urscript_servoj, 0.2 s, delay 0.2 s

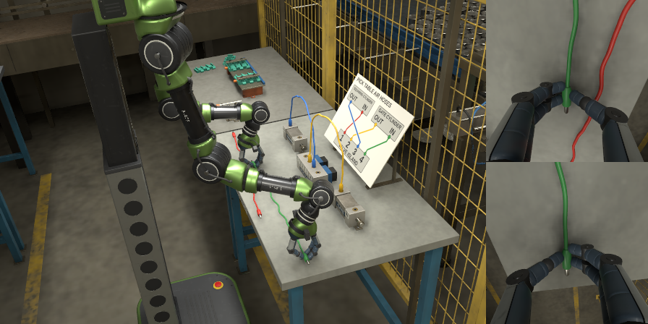R joints 29 7 75 -18 -113 -32, 384 -421 876, 6 0 -100, 100 1 6, 6, tips 0 -13 143, 12 10 146, -12 11 146. L joints -10 -3 86 6 -116 11, 383 158 876, 12 0 -99, -99 0 -12, 6, tips 0 12 142, 12 -11 146, -12 -12 146. Torso joints 817. Base. Camera -26 -1524 2003, 18 82 -54, 96 -26 -9
servoj([0.5036, 0.1174, 1.3011, -0.3216, -1.9763, -0.5521]) # right
rq_move(242) # right
set_thumb([0.000, -0.013, 0.143]) # right
set_index([0.012, 0.010, 0.146]) # right
set_middle([-0.012, 0.011, 0.146]) # right
servoj([-0.1794, -0.0561, 1.5095, 0.1065, -2.0195, 0.1937]) # left
rq_move(243) # left
set_thumb([0.000, 0.012, 0.142]) # left
set_index([0.012, -0.011, 0.146]) # left
set_middle([-0.012, -0.012, 0.146]) # left
set_torso([0.817])
set_base([0.000, 0.000, 0.0000])

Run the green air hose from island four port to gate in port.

servoj([0.5966, 0.0641, 1.4739, -0.1131, -1.9679, -0.5318]) # right
rq_move(255) # right
set_thumb([0.000, 0.016, 0.126]) # right
set_index([0.012, -0.013, 0.133]) # right
set_middle([-0.012, -0.013, 0.134]) # right
servoj([-0.1072, -0.1270, 1.6740, 0.2411, -1.9497, 0.2131]) # left
rq_move(255) # left
set_thumb([0.000, -0.016, 0.126]) # left
set_index([0.012, 0.014, 0.133]) # left
set_middle([-0.012, 0.013, 0.133]) # left
